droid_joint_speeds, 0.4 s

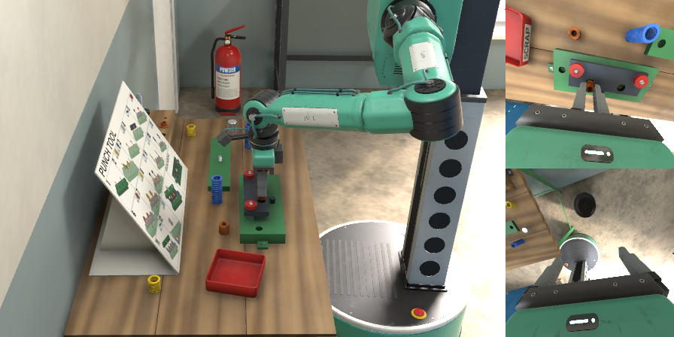R joints 113 54 -92 118 -71 98 -115, 478 -241 336, 0 0 -100, 0 -100 0, 110. L joints 39 92 -54 118 84 -76 34, 411 502 93, 0 0 -100, 10 -99 0, 15. Torso joints 652. Base. Camera 346 1792 962, 6 -84 -53, -100 -8 2

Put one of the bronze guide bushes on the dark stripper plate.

[0.00, 0.00, 0.00, 0.00, 0.00, 0.00, 0.00, 0.00, -0.03, -0.03, -0.02, -0.03, -0.03, 0.03, 0.00, 1.00, 0.000, 0.000, 0.000, 0.000]
